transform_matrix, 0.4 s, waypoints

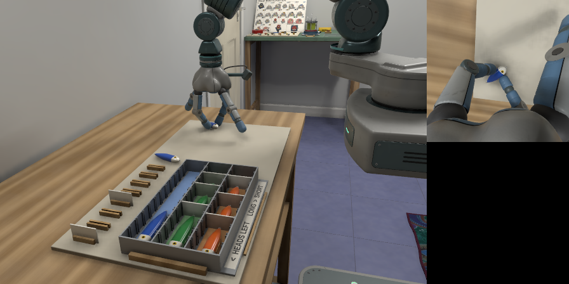R 519 -108 26, 0 0 -100, 58 81 0, 16, tips 0 -18 158, 124 0 139, 0 17 158, -123 0 139. Base. Camera 235 796 370, 28 -88 -39, -96 -29 -4
matrix: -0.813 0.582 0.002 0.519 0.582 0.813 0.000 -0.108 -0.002 0.002 -1.000 0.026; gripper: 0.016; thumb: 0.000 -0.018 0.158; index: 0.124 0.000 0.139; middle: 0.000 0.017 0.158; ring: -0.123 0.000 0.139
base: 0.000 0.000 0.000

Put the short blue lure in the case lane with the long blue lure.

matrix: -0.798 0.603 0.001 0.520 0.603 0.798 0.000 -0.109 -0.001 0.001 -1.000 0.043; gripper: 0.013; thumb: 0.000 -0.017 0.157; index: 0.121 0.000 0.141; middle: 0.000 0.016 0.157; ring: -0.120 0.000 0.142
